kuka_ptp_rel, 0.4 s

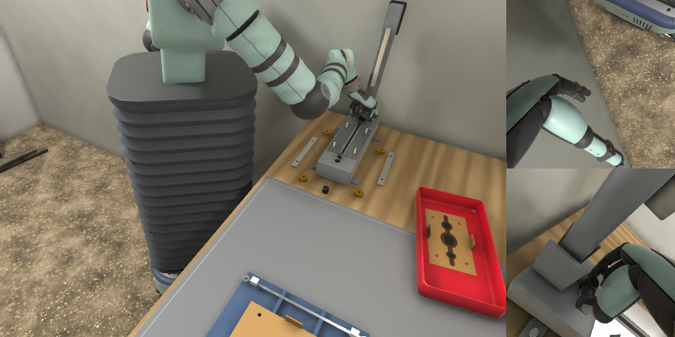R joints 43 15 -53 80 38 -110 134, 511 -71 818, 6 8 -100, 78 -63 0, 4, tips 14 28 91, 15 52 93, 5 36 54. L joints -29 10 0 51 0 -31 0, -102 383 500, -68 30 -67, -70 0 71, 81, tips 13 10 103, 18 -89 104, 3 -89 105. Torso joints 310. Base. Camera -2 -906 1366, 15 75 -64, 98 -17 3

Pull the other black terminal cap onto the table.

R: PTP_REL {A1 -0.04, A2 0.09, A3 0.62, A4 0.77, A5 0.42, A6 -1.00, A7 -0.07}
R: GRIP(0.0)
R: SET_index({index_x -0.1, index_y 0.1, index_z -1.0})
